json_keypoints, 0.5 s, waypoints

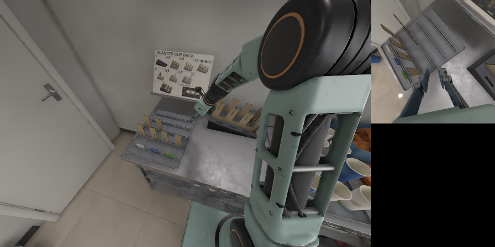R 491 263 1063, 12 39 -91, 92 -39 -4, 27. Base. Head 17 47. Camera -4 158 1570, 65 20 -73, 29 -96 0
{"arm": {"points": [477.2, 216.0, 1173.2, 469.7, 271.7, 1064.6, 513.1, 253.5, 1062.4]}, "base": [0.0, 0.0, 0.000], "head": [0.297, 0.819]}

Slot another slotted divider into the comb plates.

{"arm": {"points": [408.3, 355.9, 1148.2, 385.9, 401.7, 1037.1, 432.8, 400.2, 1036.9]}, "base": [-0.2, 0.1, 0.000]}
